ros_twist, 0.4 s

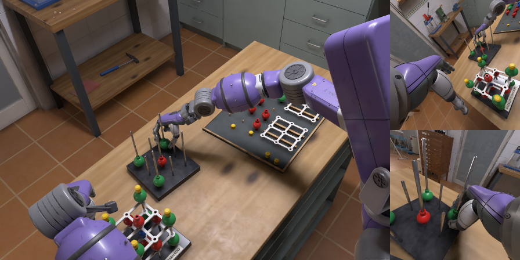R 682 -288 54, 13 34 -93, 99 -15 8, 28, tips 15 25 124, 24 67 125, 6 68 125, -10 43 56. L 645 132 277, 0 0 -100, -62 79 0, 96, tips 15 12 123, 21 -106 124, 4 -106 125, -13 -107 122. Base. Camera 246 419 978, 28 -63 -73, -93 -35 -6

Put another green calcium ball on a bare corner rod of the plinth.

right_twist: {linear: {x: 0.000, y: 0.000, z: 0.000}, angular: {x: 0.00, y: 0.00, z: 0.00}}
right_gripper: {position: 0.030}
right_thumb: {thumb_x: -0.002, thumb_y: -0.029, thumb_z: 0.005}
right_index: {index_x: 0.001, index_y: 0.016, index_z: 0.003}
right_middle: {middle_x: 0.001, middle_y: 0.019, middle_z: 0.004}
right_ring: {ring_x: 0.000, ring_y: 0.000, ring_z: 0.000}
left_twist: {linear: {x: 0.000, y: 0.000, z: 0.000}, angular: {x: 0.00, y: 0.00, z: 0.00}}
left_gripper: {position: 0.096}
left_thumb: {thumb_x: 0.000, thumb_y: 0.000, thumb_z: 0.000}
left_index: {index_x: 0.000, index_y: 0.000, index_z: 0.000}
left_middle: {middle_x: 0.000, middle_y: 0.000, middle_z: 0.000}
left_ring: {ring_x: 0.000, ring_y: 0.000, ring_z: 0.000}
cmd_vel: {linear: {x: 0.000, y: 0.000}, angular: {z: 0.000}}
